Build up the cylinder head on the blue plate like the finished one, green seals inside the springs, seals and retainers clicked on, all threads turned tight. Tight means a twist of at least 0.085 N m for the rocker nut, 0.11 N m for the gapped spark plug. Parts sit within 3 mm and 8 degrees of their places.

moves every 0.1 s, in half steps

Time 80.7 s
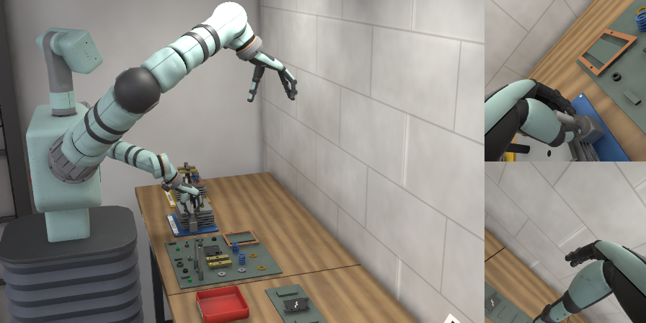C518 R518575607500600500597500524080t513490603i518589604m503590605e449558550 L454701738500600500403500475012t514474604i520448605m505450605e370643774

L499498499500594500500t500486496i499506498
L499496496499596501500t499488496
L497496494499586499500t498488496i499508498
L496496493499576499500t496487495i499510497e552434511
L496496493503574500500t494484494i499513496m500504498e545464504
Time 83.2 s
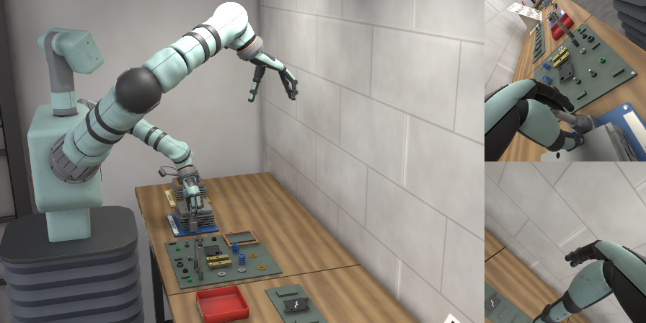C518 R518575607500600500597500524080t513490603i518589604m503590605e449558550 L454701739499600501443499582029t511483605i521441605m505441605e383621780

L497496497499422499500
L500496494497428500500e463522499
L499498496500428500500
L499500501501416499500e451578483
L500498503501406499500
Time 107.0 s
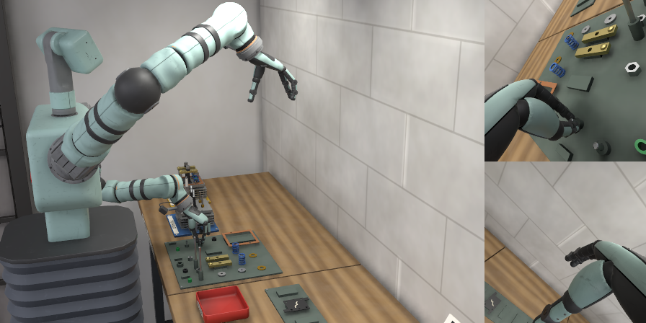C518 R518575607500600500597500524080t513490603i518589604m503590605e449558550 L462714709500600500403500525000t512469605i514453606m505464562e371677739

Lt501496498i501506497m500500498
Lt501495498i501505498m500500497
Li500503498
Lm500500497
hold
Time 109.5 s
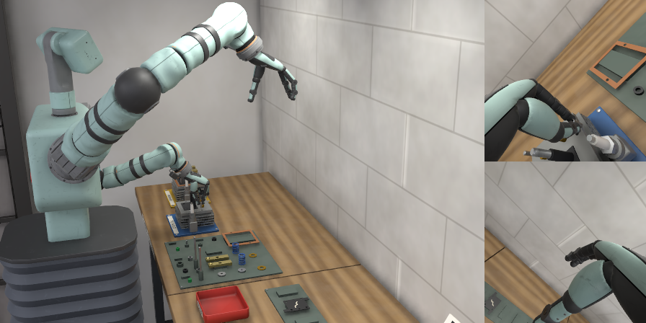C518 R518575607500600500597500524080t513490603i518589604m503590605e449558550 L462694746502600497404501473000t513470605i514456606m505463557e368673747

L498512527501488499500t500494498i500501499
L498508507
hold
hold
hold
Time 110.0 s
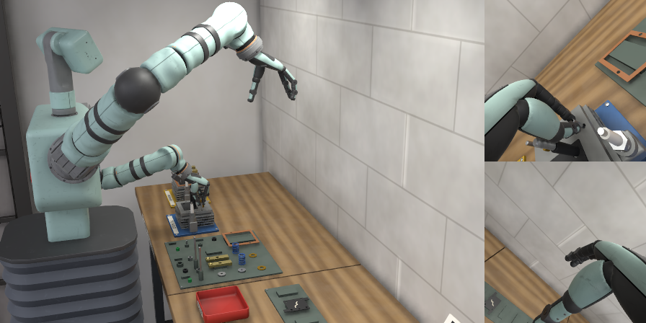C518 R518575607500600500597500524080t513490603i518589604m503590605e449558550 L462697749503600497405502468000t513470605i514456606m505463557e368673746

hold
L497500497503500497500
L496504496506500497500
L497502497
L500500500
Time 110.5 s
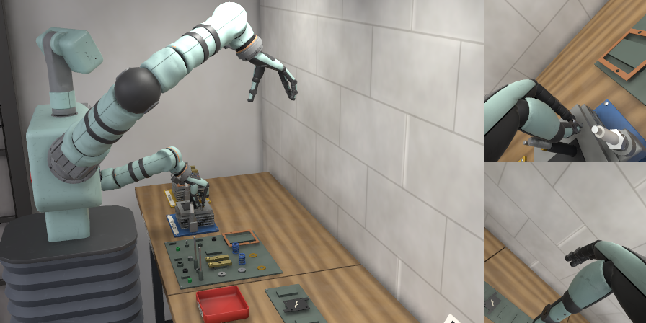C518 R518575607500600500597500524080t513490603i518589604m503590605e449558550 L462698749504600500405504468000t513470605i514456606m505463557e367674745

L499500501
L497502500
hold
hold
L500500500
L500504500
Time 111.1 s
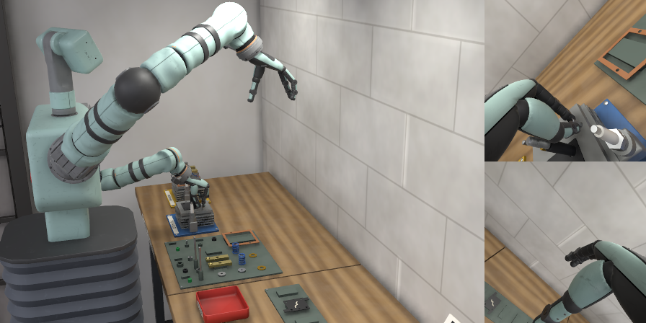C518 R518575607500600500597500524080t513490603i518589604m503590605e449558550 L462698749504600500405504468000t513470605i514456606m505463557e367674745

Lt500492498i500502499
Lt501491497i501503498m500499499
L497498500t501491497i501504498m500499498
L497496500t501493498m500500498
Lt500501500i499496500m500501502
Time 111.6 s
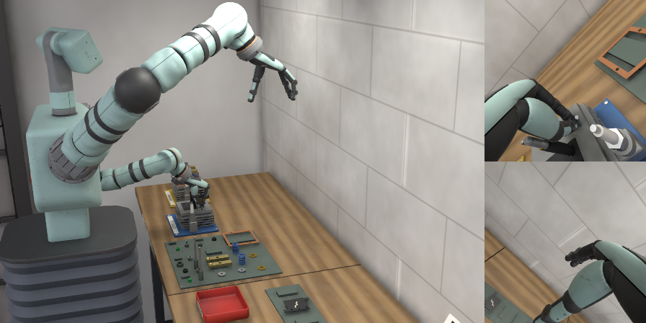C518 R518575607500600500597500524080t513490603i518589604m503590605e449558550 L462699749504600500405504468000t512466603i515459605m505463555e367674745

Lt500506501i499493501m500501504
Lt500510501i498487501m500500505
Lt500507501m500500504
Lt500503500i499493499m500500503
hold
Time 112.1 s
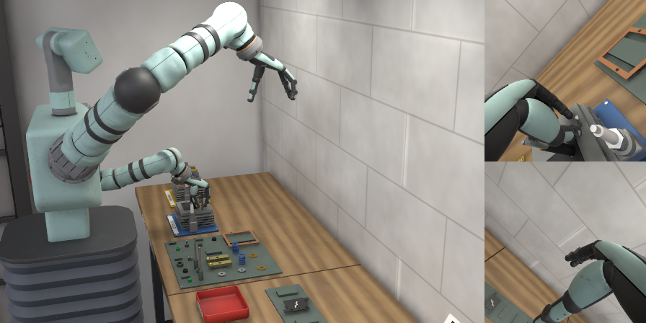C518 R518575607500600500597500524080t513490603i518589604m503590605e449558550 L462699749504600500405504468007t512475605i513448606m505464561e367674745

hold
L499496499t500502500i500498500
L499490499t500507500i500492500
L500484500t500513500i500487500
L507480502500502503500i500488500
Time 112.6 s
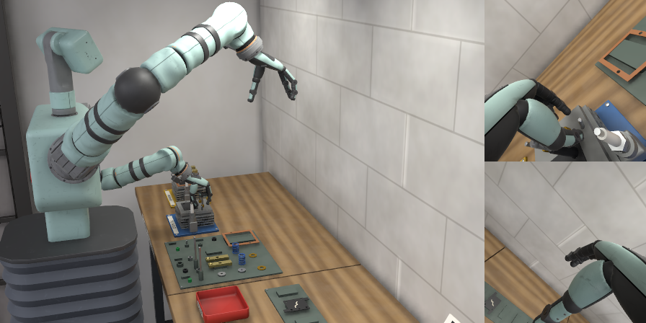C518 R518575607500600500597500524080t513490603i518589604m503590605e449558550 L463697749504600500405503469019t512483604i513439605m505464562e367674745

L516480502500502508500
L513486502
hold
hold
hold
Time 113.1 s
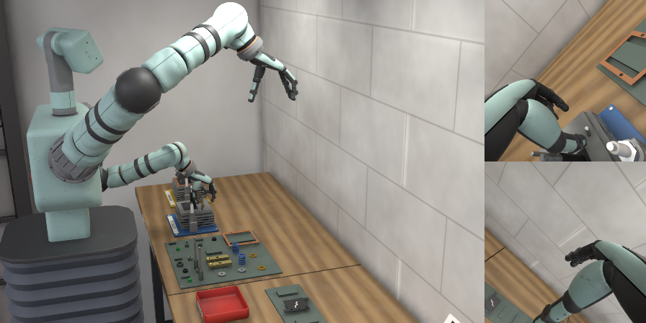C518 R518575607500600500597500524080t513490603i518589604m503590605e449558550 L465695749500600500405500469026t512487604i513434605m505464562e372673747

hold
hold
L490500490t501494500i500505500
L481502482t501489500i500511500
L485500487t500496500i500503500
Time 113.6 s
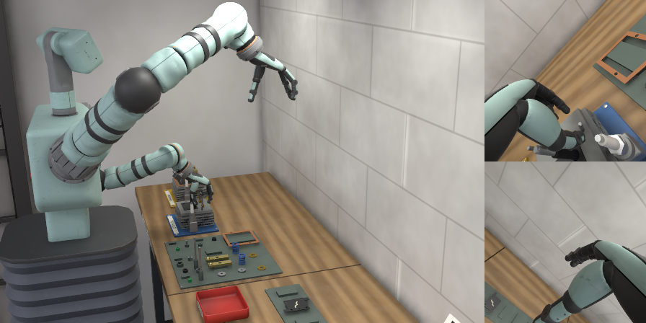C518 R518575607500600500597500524080t513490603i518589604m503590605e449558550 L462695747500600500405500469016t513481604i513440605m505464562e370673746

Lt500492499i500507499m500500498
Lt500498500i500503500m500500501
Lt500497500i500504500m500500501
Lt500501500i500500501
L497498500t500495499i500505499m500500499
L497500500t500501500i500501500m500499500
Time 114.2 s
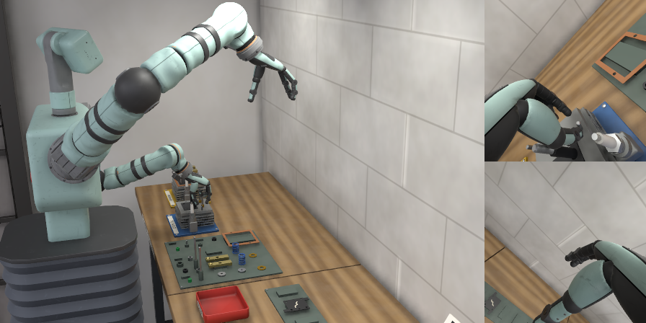C518 R518575607500600500597500524080t513490603i518589604m503590605e449558550 L462695747500600500405500469011t513477604i513444605m505464562e369673746

L497510500t500496500i500505499m500500499
L499520499t500501501i500500501m500500501
L499514499t500499500i500502500
L497504500t500501500i500499500
hold
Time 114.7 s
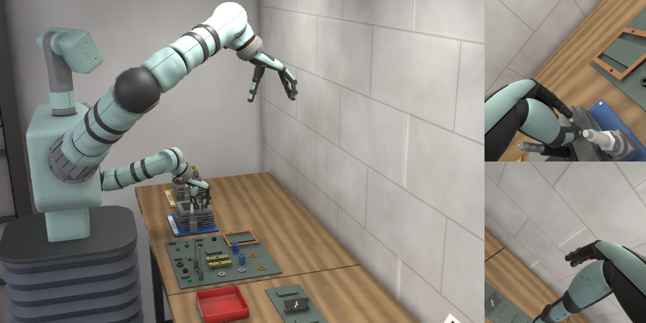C518 R518575607500600500597500524080t513490603i518589604m503590605e449558550 L462699747500600500405500469008t513476604i513447605m505464562e368674745

Lt500498500i500503500
Lt500496500i500504500
Li500504500
Lt500496500i501505500
Lt500496500i501505500
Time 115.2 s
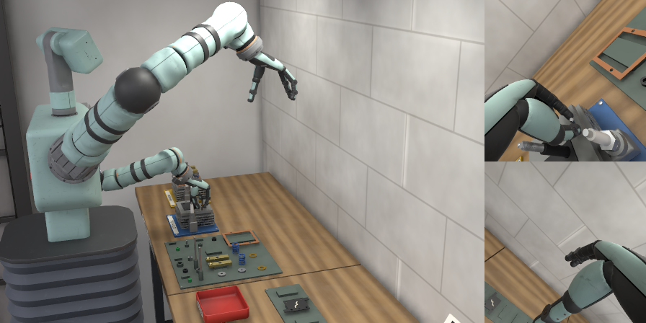C518 R518575607500600500597500524080t513490603i518589604m503590605e449558550 L462699747500600500405500469002t513472604i513451605m505464563e368674745

Li501505500
Lt499496500i500505500
Lt499500500i500501500
Lt500496499i500505498m500500499
Li501506497m500500497
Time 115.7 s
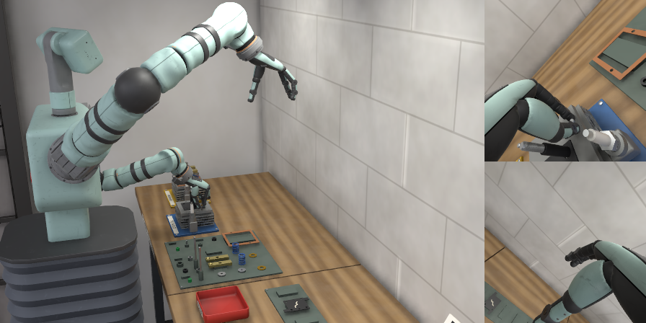C518 R518575607500600500597500524080t513490603i518589604m503590605e449558550 L462699747500600500405500469000t512470605i514455606m505464562e368674745

Lt501492498i501506498
Lt501493498m500500497
Lm500500497
hold
hold
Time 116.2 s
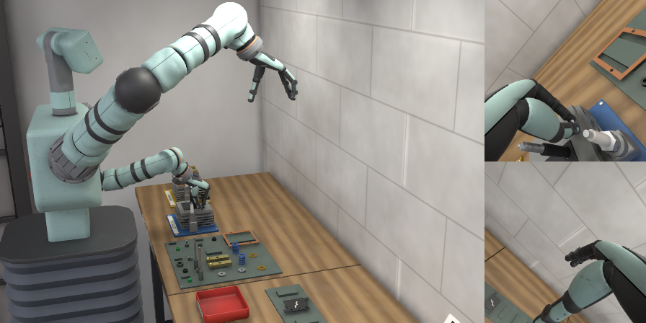C518 R518575607500600500597500524080t513490603i518589604m503590605e449558550 L462699747500600500405500469000t512471605i514456606m505463558e368674745

L499496501
L497496503
L496496504
L497496506
L496496507
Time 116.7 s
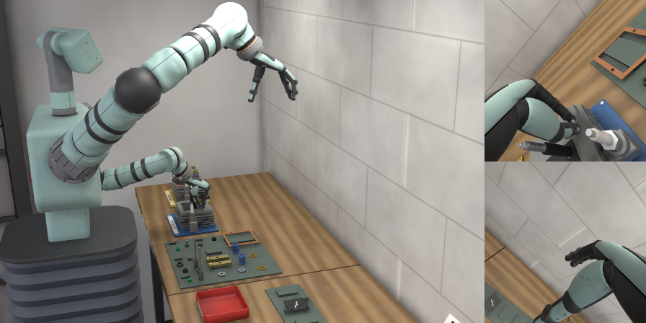C518 R518575607500600500597500524080t513490603i518589604m503590605e449558550 L462699748500600500405500469000t513471605i514457605m505464557e368674745

L496496507
hold
Li500503499
hold
hold
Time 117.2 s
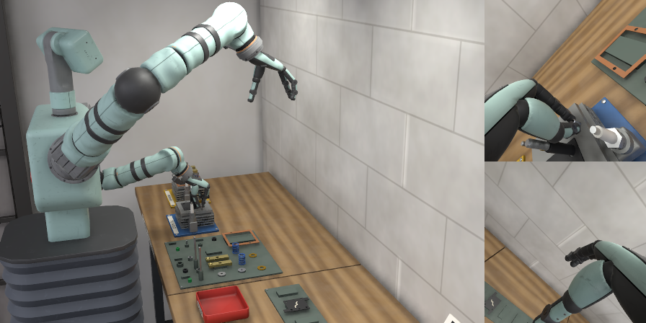C518 R518575607500600500597500524080t513490603i518589604m503590605e449558550 L462699749500600500405500469000t513470605i514457605m505464557e368673746

Lt500496499i500501499
Lt501500500i500499500
Lt500501500
Lt500502500i500498501
Lt500502500i500497501
Lt500503500i499496501
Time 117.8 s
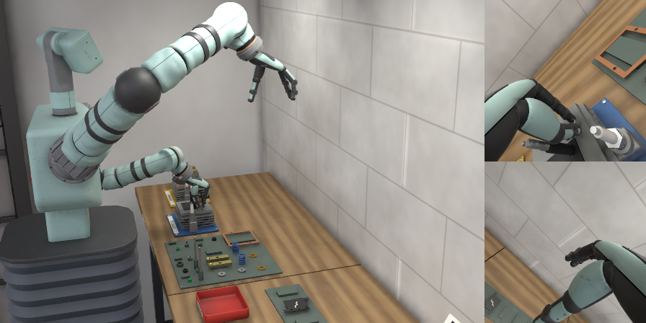C518 R518575607500600500597500524080t513490603i518589604m503590605e449558550 L462699749500600500405500469001t513473605i514456606m505464557e368673746

Lt500507499i498487499m500500502
Lt500505499i499490499m500500503
Lt500502500m500500504
Lt500499500i500497500m500500502
Lt500498500m500500502
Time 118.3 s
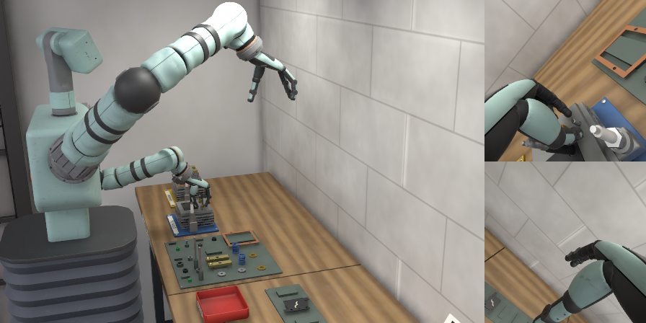C518 R518575607500600500597500524080t513490603i518589604m503590605e449558550 L462699749500600500405500469011t513477604i513445605m505464561e368673746

hold
Li500501500
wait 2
L504496493
L510496488
L509498492
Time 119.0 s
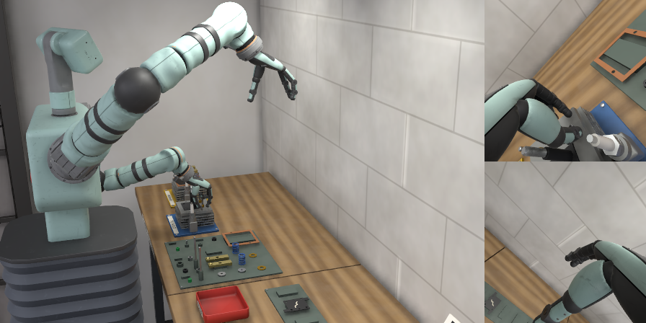C518 R518575607500600500597500524080t513490603i518589604m503590605e449558550 L464698747500600500405500469009t513476604i513445606m505464562e370674745

L504498502
L501498504
L500496506
L499496501t499499500
L496498498t499498500
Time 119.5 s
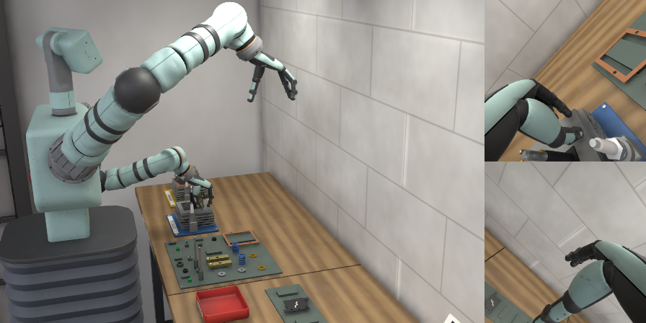C518 R518575607500600500597500524080t513490603i518589604m503590605e449558550 L464698747500600500405500469010t513477605i513445606m505464562e371674745

hold
Lt499498500
hold
hold
L499484499t499505500i500495500
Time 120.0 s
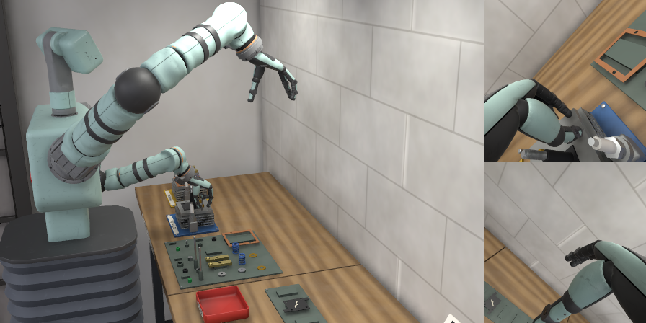C518 R518575607500600500597500524080t513490603i518589604m503590605e449558550 L464698747500600500405500469009t513476605i513445606m505464562e370674745

L499474501t499512500i500489500
L501478507t499514500i500489500
L504488513t500509500
Lt501503500
hold
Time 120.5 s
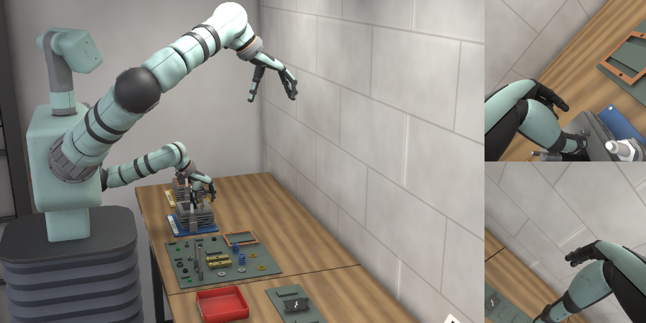C518 R518575607500600500597500524080t513490603i518589604m503590605e449558550 L465695749500600500405500469027t513488605i513434606m505464562e372673747

hold
hold
hold
L499498501
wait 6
L506498500
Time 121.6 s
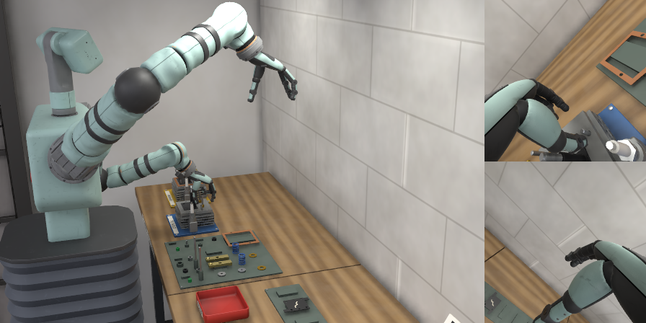C518 R518575607500600500597500524080t513490603i518589604m503590605e449558550 L465695749500600500405500469027t513488605i513434606m505464562e372673747

L513498502
L515500505
L515502505
L508506503
L500510503
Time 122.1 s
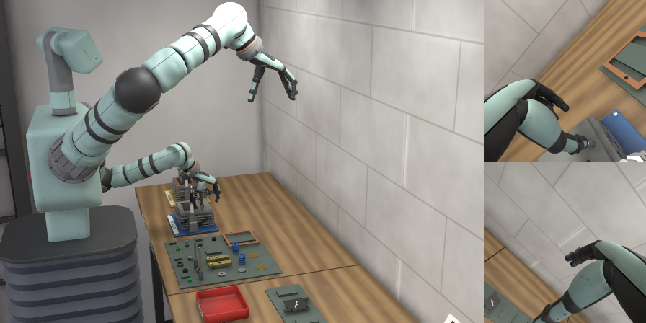C518 R518575607500600500597500524080t513490603i518589604m503590605e449558550 L469696750500600500405500469028t513490605i513434606m505464562e375672747

L497518503
L498522504
L500528506t501498500
L500530506
L498528504
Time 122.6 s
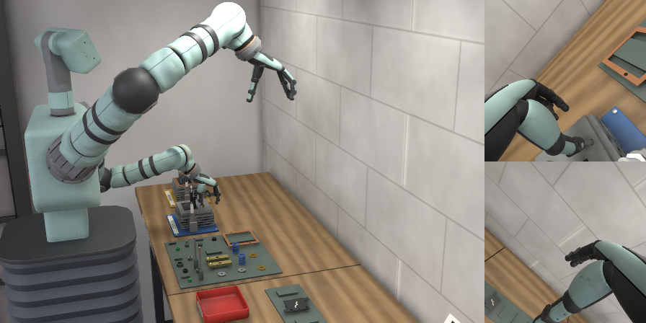C518 R517575606500600500597500524080t513490603i518589604m503590605e449558550 L468698751499600500405499469027t509488604i513434606m505464562e375672747

Lt506499501
Lt506499501
L500526503500498497500t507499502
hold
Lt508499502
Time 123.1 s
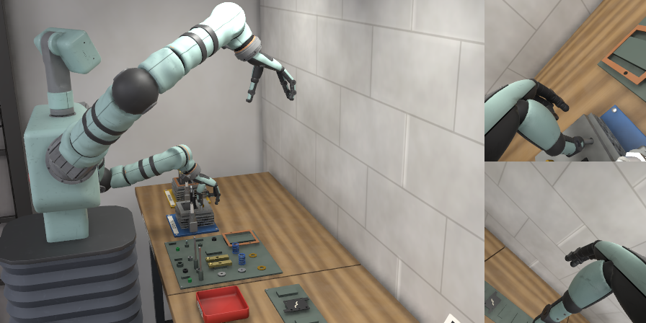C518 R517575606500600500597500524080t513490603i518589604m503590605e449558550 L468698751499600500405499469026t509488604i513434606m505464562e376672747

L500522503t509499502
L501510499
L500496494t510500502
L493486493
L483478491
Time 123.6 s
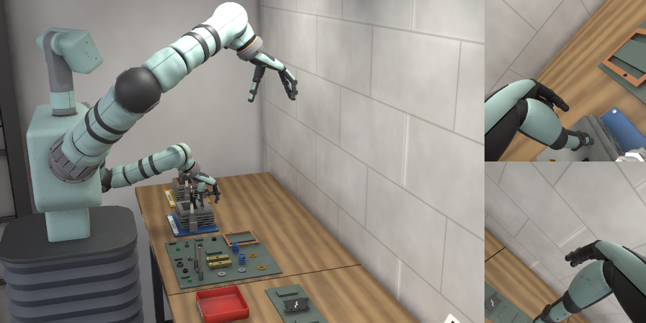C518 R519575607500600500597500524080t513490603i518589604m503590605e449558550 L468696751499600500405499469026t518488606i513434606m505464562e375673747

L478476491t501500500
L479478492t495500499
L487486495t494500499
hold
hold
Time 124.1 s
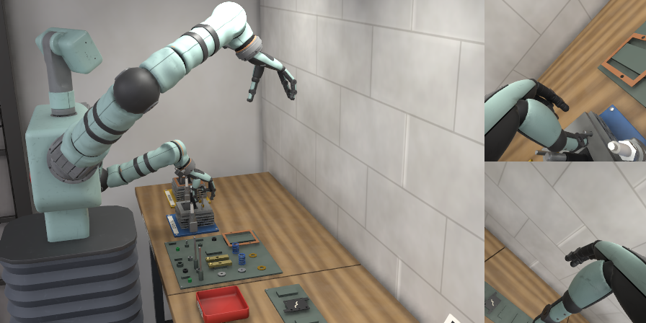C518 R518575607500600500597500524080t513490603i518589604m503590605e449558550 L464693749500600500405500469026t514487605i513434606m505464562e372673747

hold
L503498500500496500500
L506496497500490500500
L509496495500486500500
L511496495500486500500
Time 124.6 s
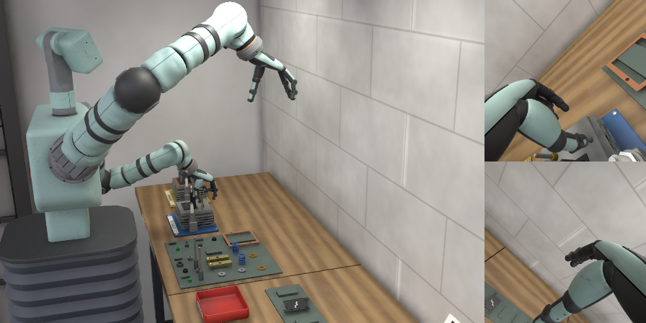C518 R518575607500600500597500524080t513490603i518589604m503590605e449558550 L467693749500600500408500461026t513487605i513434606m505464562e375674746

L513498496500484500500
L514498498500484500500
L511498497500486500500
L507498499500490500500
L504496499501494499500
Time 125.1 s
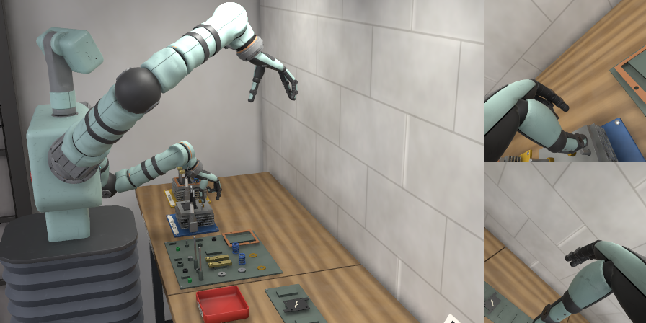C518 R518575607500600500597500524080t513490603i518589604m503590605e449558550 L470693748500600499413500450026t513487605i513434606m505464562e380675742

L499496499
hold
hold
L497498503500506500500
L496498507500514500500
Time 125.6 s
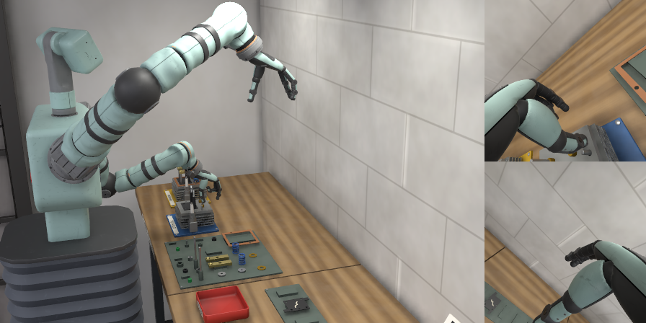C518 R518575607500600500597500524080t513490603i518589604m503590605e449558550 L470693749500600500412500453026t513487605i513434606m505464562e380675742

L494498508500518500500
L493500510500520500500
L494500508500520500500
L493500507500516500500
L496508504500510500500
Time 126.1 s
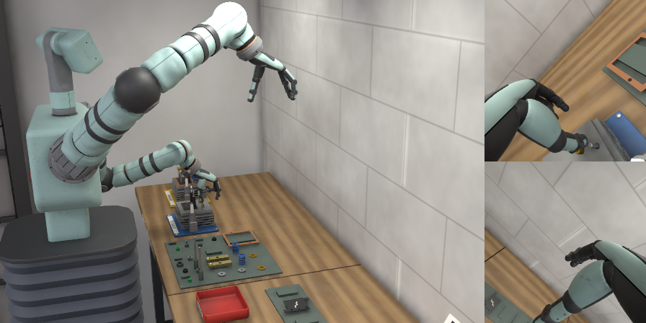C518 R518575607500600500597500524080t513490603i518589604m503590605e449558550 L469694751500600500405500468026t513487605i513434606m505464562e377672748

L497516500
L497516500
L499512501
L499506501
hold
